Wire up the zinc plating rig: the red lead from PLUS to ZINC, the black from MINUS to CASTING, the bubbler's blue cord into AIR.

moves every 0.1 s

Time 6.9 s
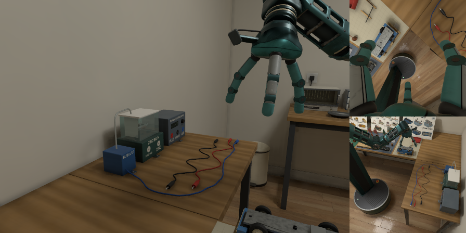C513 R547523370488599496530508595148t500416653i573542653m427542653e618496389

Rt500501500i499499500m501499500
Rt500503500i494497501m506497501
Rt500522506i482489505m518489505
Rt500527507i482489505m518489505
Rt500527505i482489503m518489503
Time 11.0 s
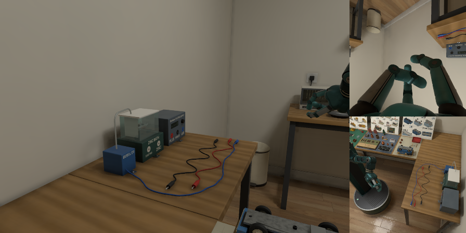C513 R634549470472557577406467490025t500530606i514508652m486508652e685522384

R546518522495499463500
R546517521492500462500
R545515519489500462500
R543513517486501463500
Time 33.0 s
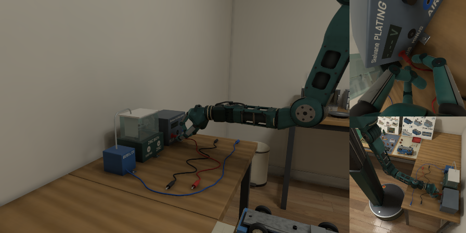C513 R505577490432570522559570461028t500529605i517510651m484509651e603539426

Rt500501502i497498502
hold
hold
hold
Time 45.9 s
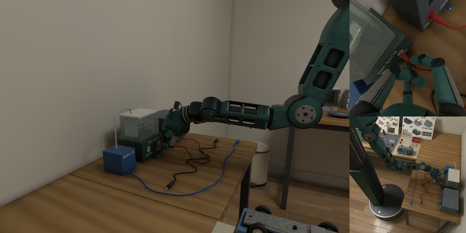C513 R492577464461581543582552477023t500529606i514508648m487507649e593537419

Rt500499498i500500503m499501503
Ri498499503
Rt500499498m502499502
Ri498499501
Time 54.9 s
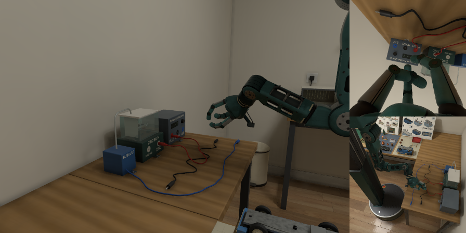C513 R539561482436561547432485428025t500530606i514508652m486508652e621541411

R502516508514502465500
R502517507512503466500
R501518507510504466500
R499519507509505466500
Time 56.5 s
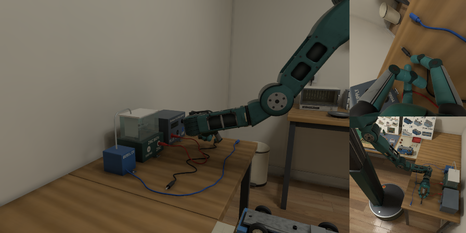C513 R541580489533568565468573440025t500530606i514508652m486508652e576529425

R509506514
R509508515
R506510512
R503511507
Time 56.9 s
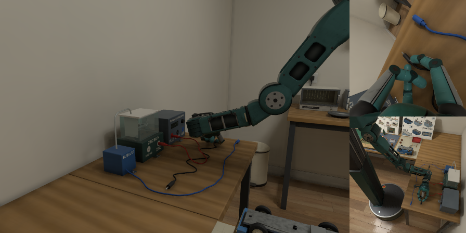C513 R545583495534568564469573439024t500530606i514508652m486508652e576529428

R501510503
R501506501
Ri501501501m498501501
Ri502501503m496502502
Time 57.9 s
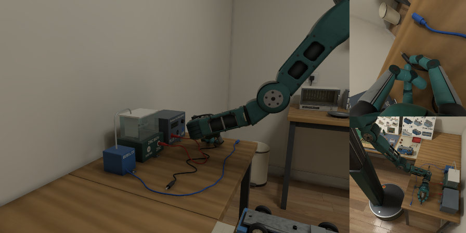C513 R545585496534568565469573440021t500529604i512507653m487507652e575528428

Ri484491490m516491490
Rt500501502
Ri488494493m510495493
Ri490495494m509496495
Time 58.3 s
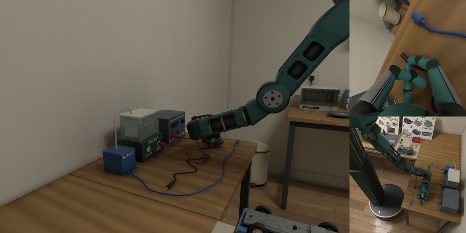C513 R545586496534568565469573439016t500530606i508505651m491505650e575528428

Rt500499498m509496495
Rm509496495
hold
hold
hold
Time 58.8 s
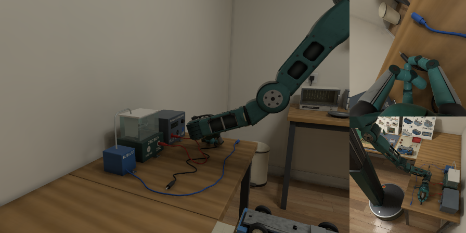C513 R545586496534568565469573439016t500529604i508505651m491505650e575528428

R501493500
R501484500
R500480500t500501502
R500482500
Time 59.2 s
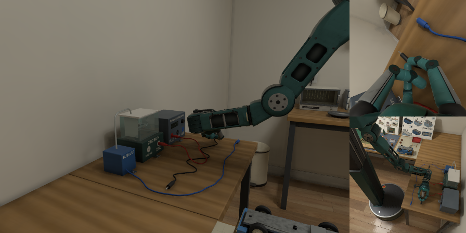C513 R545579496534569564469573439014t500529606i507504650m492505650e578530427

R500489500
Rt500500498i492496495
hold
R500500500
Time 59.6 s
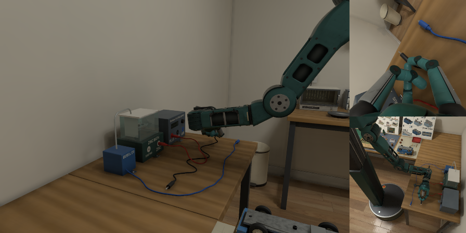C513 R545578496534569564469573439015t500529604i507504650m492505650e579531427

R500499500501499501500
R502496501503495505500
R503493502507489510500
R501491506510480511500
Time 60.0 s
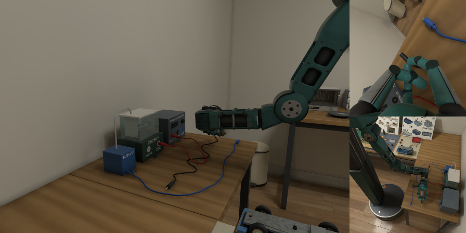C513 R545575497519566572469574440015t500529604i507504650m492505650e587535424

R497490510512472509500
R492489511512468505500
R487488509512466502500
R482490505510465499500
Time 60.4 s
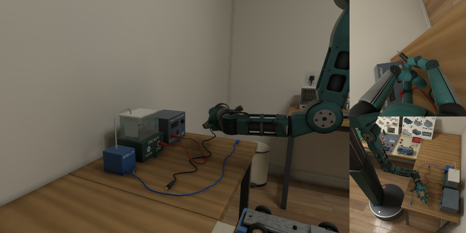C513 R541570502482555582489581443014t500529604i507504650m492505650e608540418

R480493501507465496500
R480496497503466493500
R481500494500468491500
R481506492497469488500
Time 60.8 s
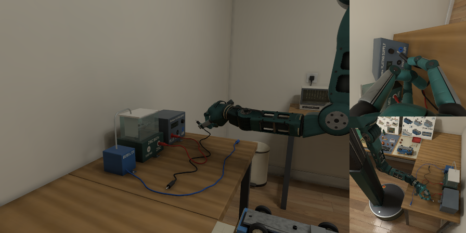C513 R530569500447556564529583451014t500529604i507504650m492505650e617541414

R481511492495471485500
R480512494494474485500
R480512497494478486500
R484511501495486490500
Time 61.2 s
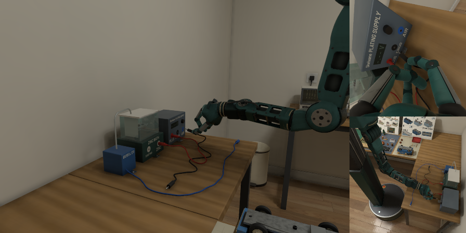C513 R521575497442572538561569461014t500529604i507504650m492505650e612541419

R488506503497493495500
R492502503498496498500
R495501502
hold
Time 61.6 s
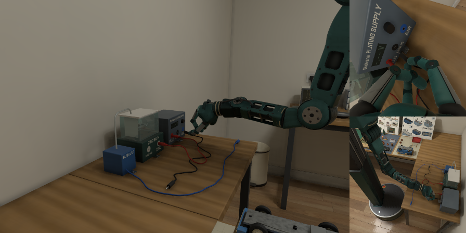C513 R518576498443575533565566463014t500529604i507504650m492505650e608540424

R499500500
hold
hold
R498500500499499497500
R497500501498499495500
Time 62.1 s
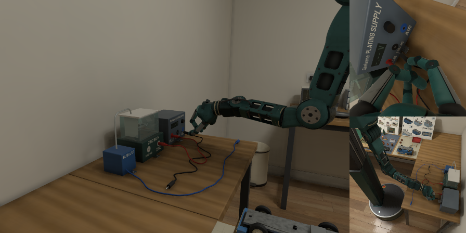C513 R518576498445577532567564463014t500529604i507504650m492505650e607540424

R496500503497499495500
R497500503497499495500
R497500502497499494500
R497500502497500494500
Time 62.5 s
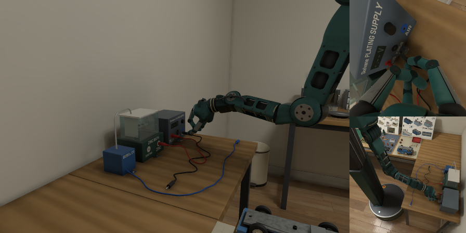C513 R516576499451582528573557461014t500529604i507504650m492505650e604539428

R495500503498500496500
R493499504499500498500
R492500504
R492500504500499499500
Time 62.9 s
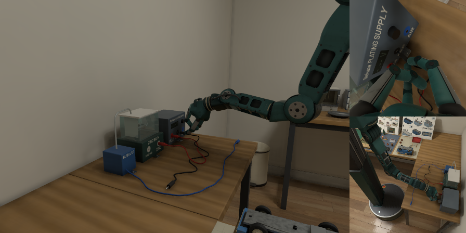C513 R514576500453584526574554460014t500529604i507504650m492505650e600537431

R493500504
R493499504500500500500
R494499503
hold
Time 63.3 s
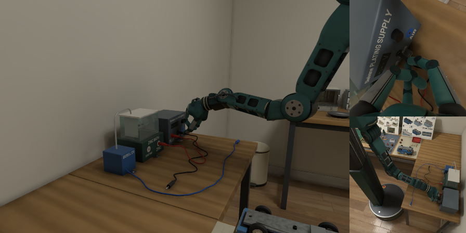C513 R512577501454585526575553460014t500529604i507504650m492505650e598536433

R497499501
hold
Ri508504500m492504500
Rm492504499
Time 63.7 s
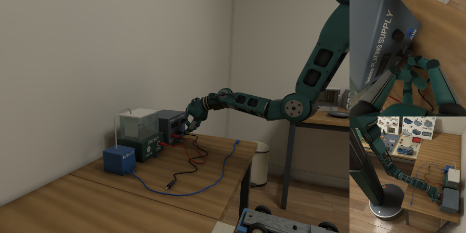C513 R512576502454585526575553460018t500529604i509505649m490506649e598536433

Ri508504499
Rt500500501i505503501m495503501
Ri501501502m499500502
Rt500500502m501499503
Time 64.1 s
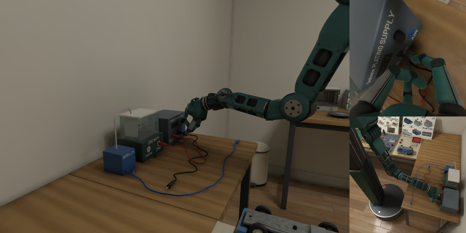C513 R511576502454585526575553460027t500529605i516509651m484509651e598536433

R500500500i498499502
hold
hold
hold
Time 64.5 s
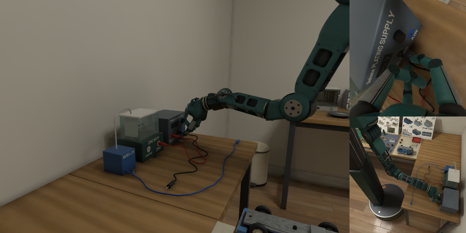C513 R511576502454585526575553460025t500529606i514508652m486508652e598536433

R501500500501500502500
R501501500502500504500
R501502499502500504500
R501501499502499504500
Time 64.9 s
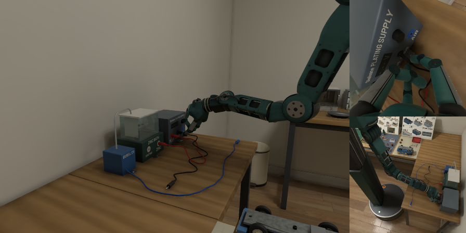C513 R511577502449582528572558462024t500529606i514508652m486508652e599537432

R501501500502499504500
R501501500502500504500
R501501500502500504500
R502501500502500504500
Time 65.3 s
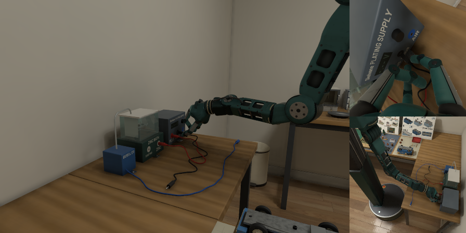C513 R512577502444577530568563464025t500529606i514508652m486508652e601538430

R501501500502500504500
R501501500502500504500
R501501499502499504500
R501501500501499504500
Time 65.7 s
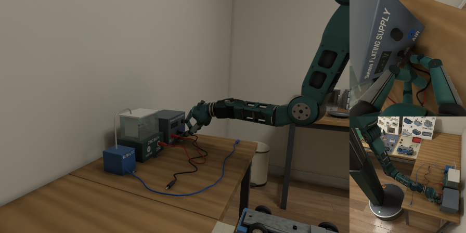C513 R512577502440573532565568466025t500529606i514508652m486508652e603538429

hold
hold
hold
hold
Ri490494497m509495499
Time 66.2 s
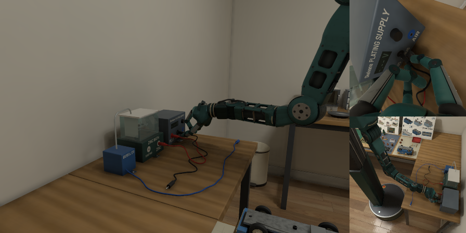C513 R512577502439572532564569466024t500529606i514508652m486508652e603538429

Ri484491490m516491490
Ri485491490m516491490
R500500500i485491490m516491490
Ri485491490m515491490
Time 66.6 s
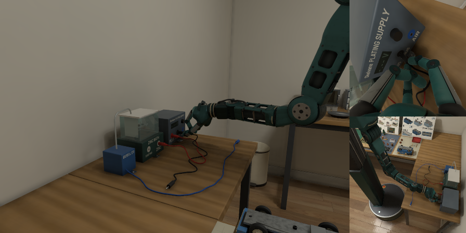C513 R512578502439572532564569466017t500529606i508505650m490506651e603538429

Rt500500499
Rt500500498
hold
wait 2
R497500501
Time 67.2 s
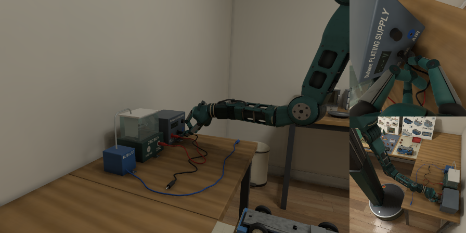C513 R512578502439572532564569466017t500529604i508505650m490506651e603538429

R494499503
R491498505
R489498506501500501500
R489498505
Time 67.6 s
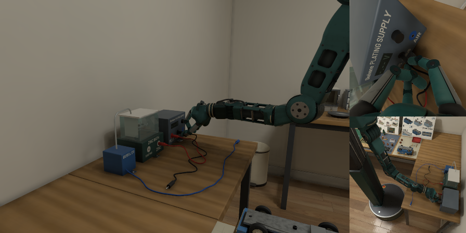C513 R511578503439572532564569466017t500529604i508505649m490506650e601538431

hold
hold
R495498502
R497499501
R493499503t500500501
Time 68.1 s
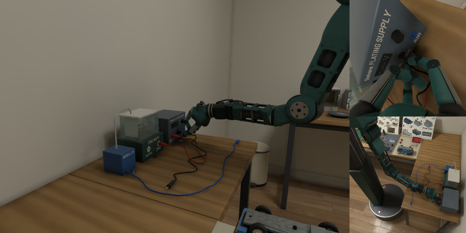C513 R511578503439572532564569467017t500529604i508505649m490506650e601538431

R490498505
Rt500500502
R490498504
hold
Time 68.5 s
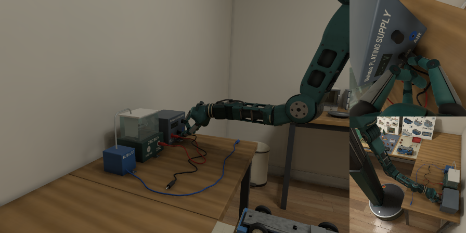C513 R510578503439572532564569466017t500529606i508505649m490506650e601537431

hold
R494498503
R497499501
R500500500
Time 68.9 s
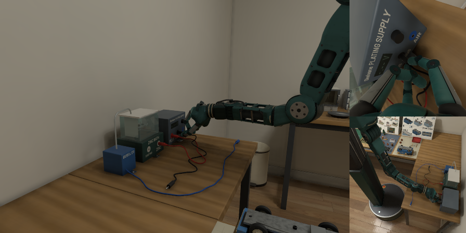C513 R511578503439572532564569467017t500529606i508505649m490506650e601538431

R502500499
R502500499500500500500
hold
hold
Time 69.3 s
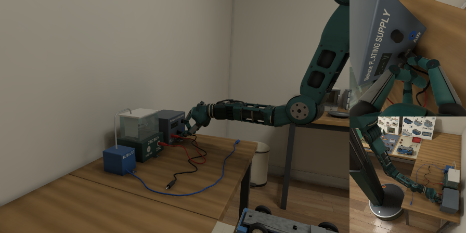C513 R511578503438572532564569467017t500530606i508504649m490506650e602538430

Ri502501498m498501498
Ri507504499m493504499
Rt500500498i507504499m493504499
Rt500499497i508504499m492505499
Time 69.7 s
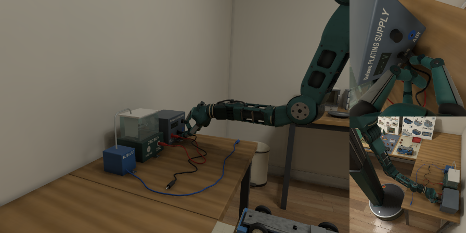C513 R511578502439572532564569467026t500529605i513508648m484509649e602538430

Ri504502502m498501502
Rt500500499i500500503m502499502
Ri496498502m506497501
Rt500500501i497498502m504498501
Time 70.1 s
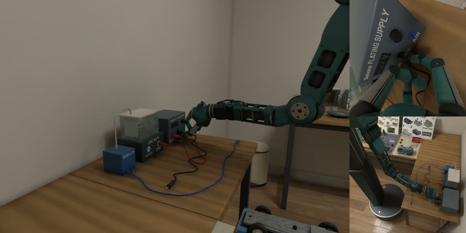C513 R511578502439572532564569467025t500529604i514508651m485509651e602538430

Rt500500502i499499502m502499502
hold
Rt500501502
hold
R501497499500501501500
R504486495499502506500
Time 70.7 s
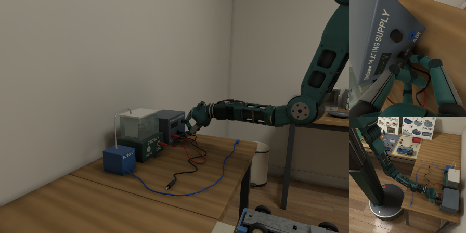C513 R511578502438572533563570466025t500530607i514508653m486508653e602538430

R507474490496504512500
R507464486487508521500
R505459483478510529500
R503461484472510531500
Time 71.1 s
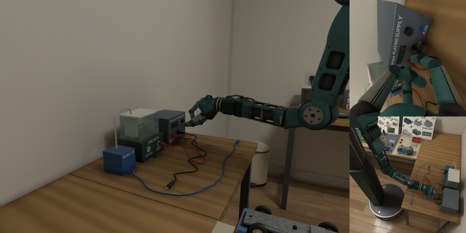C513 R514563496422556528536577447025t500530607i514508653m486508653e609540422

R500466486468509531500
R499471487466508531500
R499475488466506531500
R499479490466506530500
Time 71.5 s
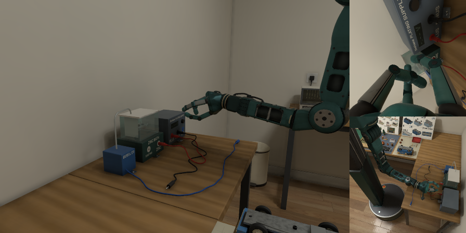C513 R513549490405526517497548412025t500530607i514508653m486508653e613541418

R499483492465505529500
R499486493465505529500
R500490493464505529500
R500494493462505529500
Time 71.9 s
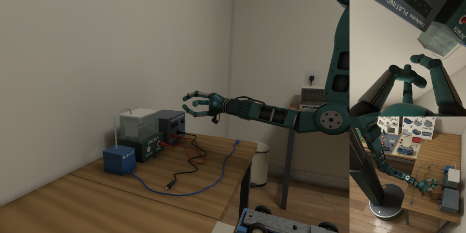C513 R513542487402492520480491402025t500530607i514508653m486508653e615541415

R500497493461505528500
R499501492459505526500
R499505490457504524500
R500510488457504522500
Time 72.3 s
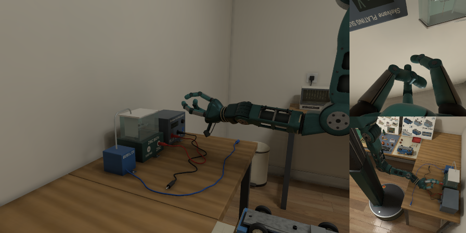C513 R513542484413472540491429430025t500530607i514508653m486508653e617541413

R500513486456504521500
R498516484455503519500
R498518481454503516500
R498521478454503513500
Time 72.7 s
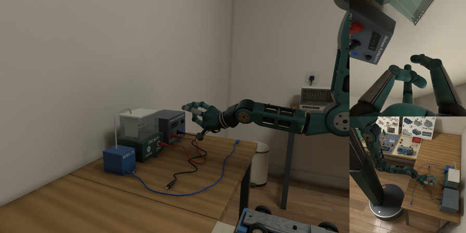C513 R513549478424483563514401491025t500530607i514508653m486508653e619541412

R497522474455502511500
R496522471456501509500
R495521469456501506500
R495520468457500504500
